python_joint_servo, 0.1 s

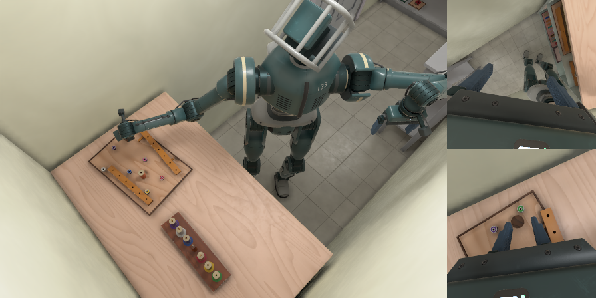R joints -9 37 66 76 -9 -102 -101, 52 -749 97, -46 -26 -85, -50 86 0, 39. L joints 127 68 -83 123 -54 115 -117, 289 279 455, 0 0 -100, 0 -100 0, 110. Torso joints 508. Base. Camera 828 -302 1421, -45 0 -89, 3 100 -1
right.servo_j([-0.162, 0.643, 1.157, 1.333, -0.157, -1.783, -1.763])
right.gripper.move(0.039)
left.servo_j([2.211, 1.195, -1.453, 2.140, -0.942, 2.011, -2.035])
left.gripper.move(0.110)
torso.move(0.508)
base.move(0.000, 0.000, 0.000)

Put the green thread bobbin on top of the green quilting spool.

right.servo_j([-0.157, 0.715, 1.229, 1.176, -0.164, -1.750, -1.712])
